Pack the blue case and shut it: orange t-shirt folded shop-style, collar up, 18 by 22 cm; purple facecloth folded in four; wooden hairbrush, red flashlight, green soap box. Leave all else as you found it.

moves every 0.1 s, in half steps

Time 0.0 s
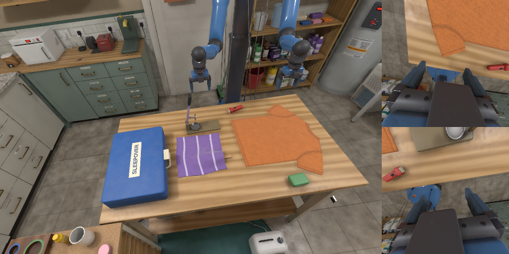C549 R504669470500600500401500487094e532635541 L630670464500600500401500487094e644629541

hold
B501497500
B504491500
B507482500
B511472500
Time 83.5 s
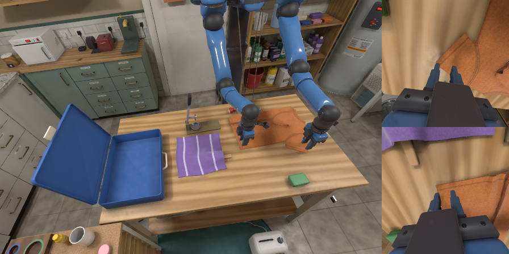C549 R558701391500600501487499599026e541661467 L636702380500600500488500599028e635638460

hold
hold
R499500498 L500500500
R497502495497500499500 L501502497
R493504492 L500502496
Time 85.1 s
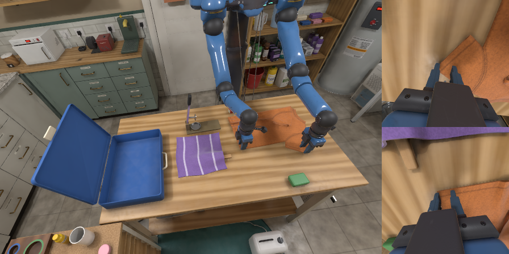C549 R557709390500600500487500599026e540668466 L636709379500600500488500599028e635643459

hold
hold
R500502500
hold
R500502500 L500502500
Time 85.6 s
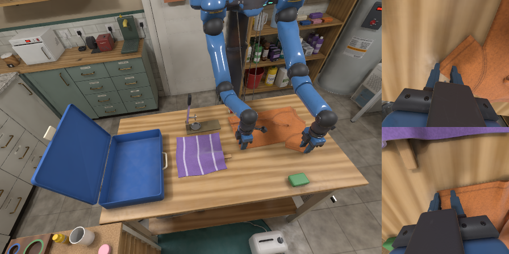C549 R557709390500600500487500599026e540667466 L636708379500600500488500599028e635643459

R500502500 L501504502
R498504501 L499506503
L498506501
R501502502 L500506500
R500502500 L500506500
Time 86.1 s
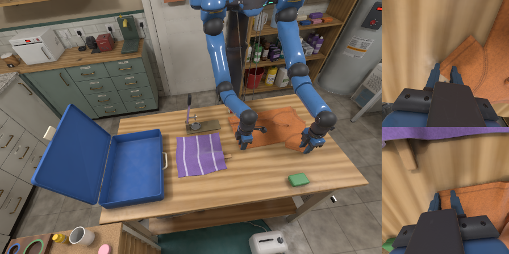C549 R557709390500600500487500599026e540668466 L636710380500600500488500599028e635642459

R500504500 L500506500
hold
R500504500
R500506500 L500508500
hold
R500506500500498500494 L500506500500498500493
hold
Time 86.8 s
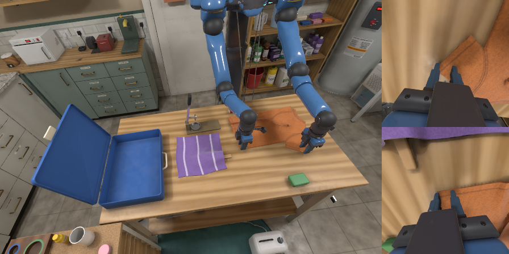C549 R557709390500600500487500599026e540668466 L636710380500600499487501599028e635642459

hold
hold
L500508500
hold
R499506498500500500495 L500506500502500499494
hold
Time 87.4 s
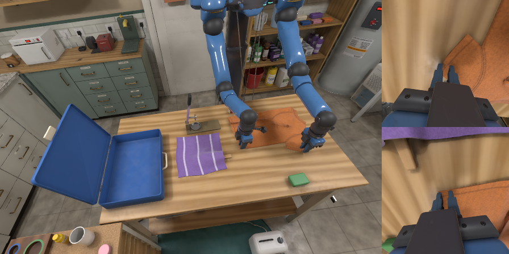C549 R557709390500600500487500599015e540668466 L636710380500600500487500599016e635642459

R501506497500500500495 L500508500500500500495
hold
R500504500500500500496 L500506500500500500496
hold
R501506497500500500495 L500508500502500499495
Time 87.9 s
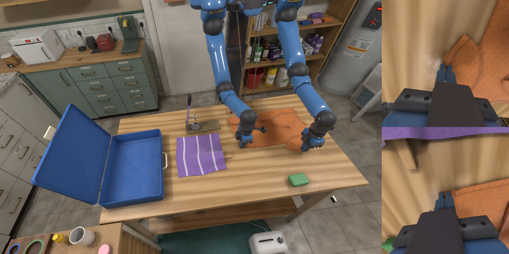C549 R557709390500600500487500599002e540668466 L636710380500600499487501599002e635643459

hold
R500506500
hold
L500506500
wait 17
R500502500497500499500 L501490502496500500500
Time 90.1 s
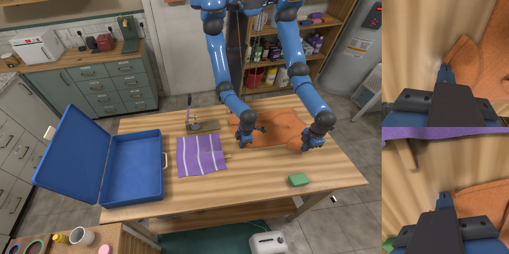C549 R557709390500600499487501599002e540668466 L636709380500600499487501599002e635642459

R501496502493500499500 L500476504491500500500
R499490503490500499500 L499468507490500499500
R499486503490500499500 L497464511490500499500
R500488504490502499500 L497464515490500499500
R500490504490502499500 L498468517490500499500
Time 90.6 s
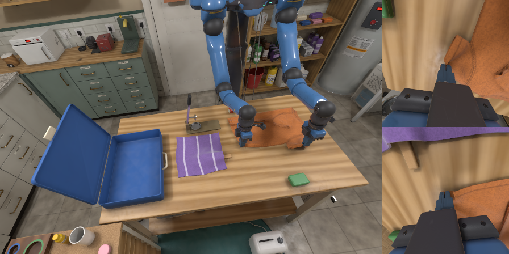C549 R557707391501600490488510599002e540671470 L635700382501599489487511599002e635654467

R498490505490500499500 L498472517490500499500
R498490505490500499500 L498474517490500499500
R500490504487500498500 L498474522490500499500
R499492507486500499500 L498474524487500498500
R498492508484500500500 L496476530485500497500
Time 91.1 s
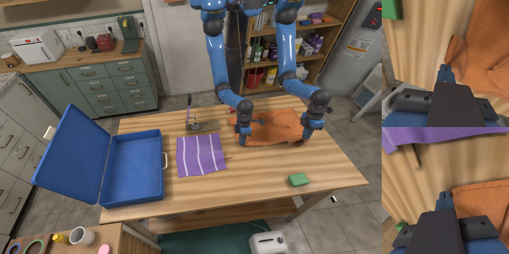C549 R556704392503598479488522597002e539676476 L635693388503597478488522597002e634664474

R499490510486500499500 L496476534485500497500
R499490510485500497500 L496476537486500499500
R499492510485500497500 L495478540486500499500
R500494512486500499500 L494480542486500499500
R500494512486500499500 L494484542486500499500
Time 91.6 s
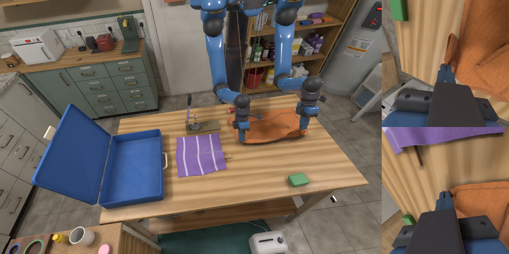C549 R556702395504593465488536593002e537681485 L633687399504593464488536592002e633674486

R498494513485500497500 L495488540486500496500
R498496513483500498500 L495492540486500496500
R498498513486500499500 L495496540486500499500
R498500513487500498500 L495502540487500498500
R499500514487500498500 L496506537487500498500
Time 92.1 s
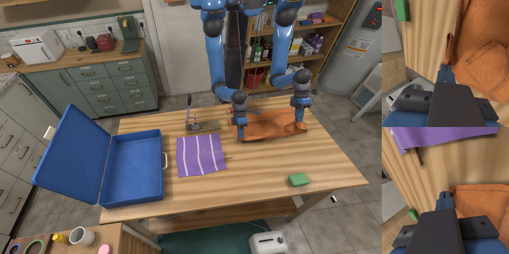C549 R556701398506588453489547588002e535685495 L632685409506588453489547587002e632682500

R497500515487500498500 L494508538488500500500
R497502515487500498500 L495510540488500500500
R497504515488500500500 L495512540487500498500
R500502516487500501500 L495514540487500498500
R500502516486500499500 L495516540487500498500
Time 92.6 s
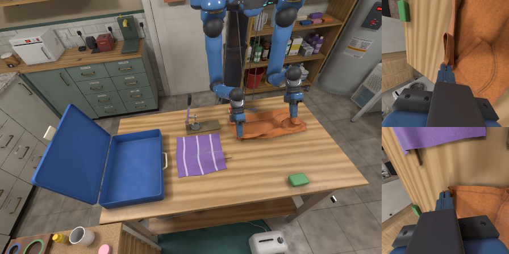C549 R555702403507581442490558581002e533689505 L630689421507581442490559580002e632688517

R497504515487500498500 L496518537487500498500
R496504514487500498500 L496518534487500498500
R498504513490500499500 L495518532490500499500
R500504512493500499500 L495520532493500499500
R500506512495500498500 L497522531493500499500
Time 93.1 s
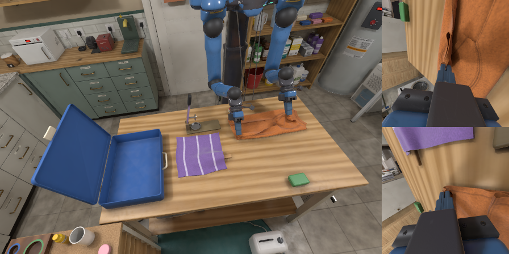C549 R555703406508575435491566575002e531690515 L629694431508575434491566574002e634691535

R498506513495500498500 L497526531
R497506511493500499500 L494528531496500500500
R500508512493500499500 L495528528493500499500
R500508512495500498500 L497530527493500499500
R499508510496500500500 L497530527495500498500
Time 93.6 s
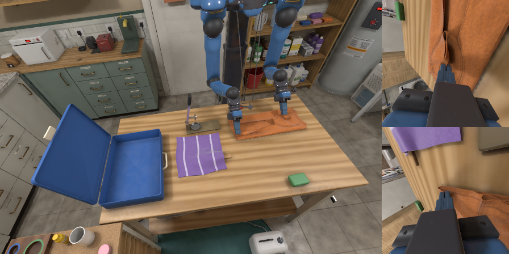C549 R554705410509572431491570571002e529691522 L628702439509571431491570571002e636690551

L498520517
hold
R500502500
hold
hold
hold
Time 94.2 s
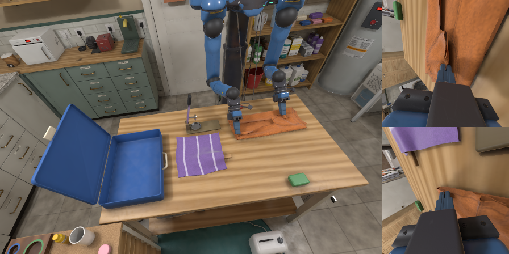C549 R554706410508571430491570571002e528691523 L628704440509571430491570570002e637690555

R498496501499498498518 L500496500500500500520
R498492501
R498492501 L500496500498500501500
R499494503 L499496503
R500498504
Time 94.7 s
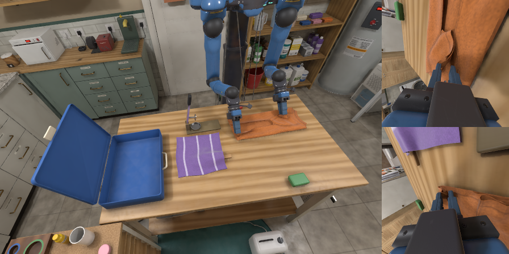C549 R554704410510571430491571570020e528691523 L628703440509570430491571570022e637690555

R500500504 L500500504
R499500507503500501500 L499500507503500501500
R499500510505500502500 L497500511507500501500
R498500513507500501500 L498500513507500501500
R497498515507500501500 L497498515507500501500
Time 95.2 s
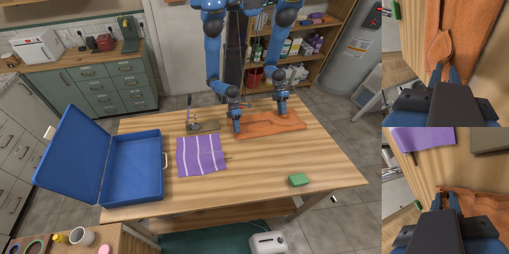C549 R554705413509573433491568573020e528691524 L628703442509573432491568572022e638690555

R497498520507500501500 L497498520510500501500
R498498522508500502500 L497498523510500501500
R498498524508500502500 L498496524508500502500
R498498524509500500500 L497496527508500502500
R497498527509500500500 L496496530509500500500
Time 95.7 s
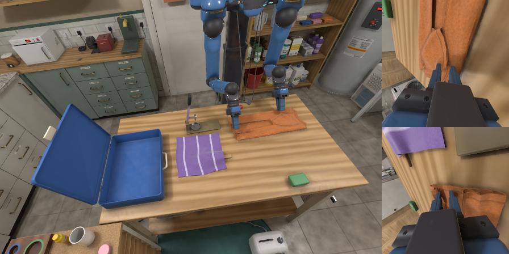C549 R553704418508578438490563577020e528691525 L627702448508578438490563577022e638690556

R495496528508500502500 L495496528507500501500
R497498520505500502500 L498498517505500502500
hold
hold
hold
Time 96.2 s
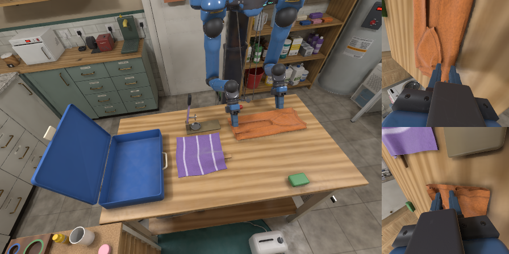C549 R552704423508581442490559580020e527691526 L626702453507581442489559580022e638689557

hold
hold
R499498498
hold
L500498500
hold
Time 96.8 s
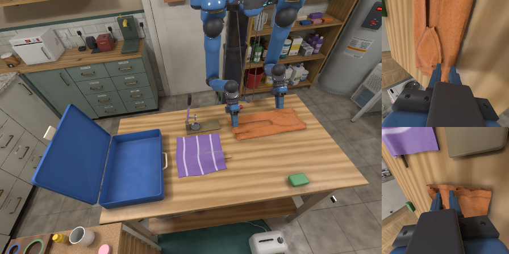C549 R552704422508581442490559580020e528691526 L626702453507581442489559580022e638689557

R500500500
hold
R500490500e500490500 L500490500e501490502
R500472500e500474500 L500474500e501474502
R500460500e501462497 L500460500e501462502
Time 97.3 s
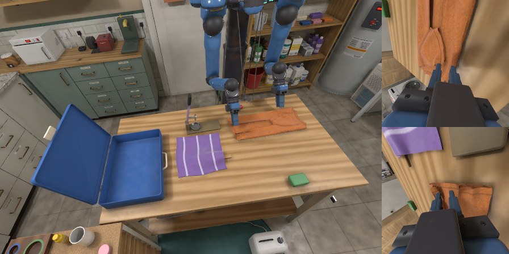C549 R552699422508581442490559580020e528689526 L626698453507581442489559580022e638687557

R500456500e501458497 L501456502e500458500
R500462500e500458500 L501462502e501458502
R500474500e499468503 L500474500e502468503
hold
hold
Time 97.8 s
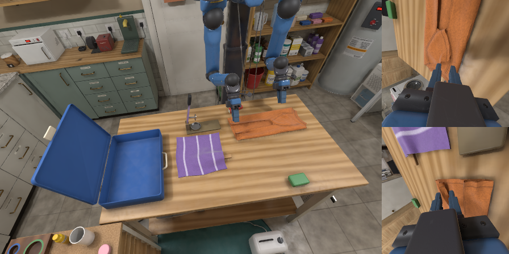C549 R552692422508581442490559580020e528680526 L626691453507581442489559580022e638678557

hold
hold
hold
R500500512502488508500 L484498475503512494500
R498502522504476516503 L466500452509524488503
R497504523505470518500 L460504445513528486500
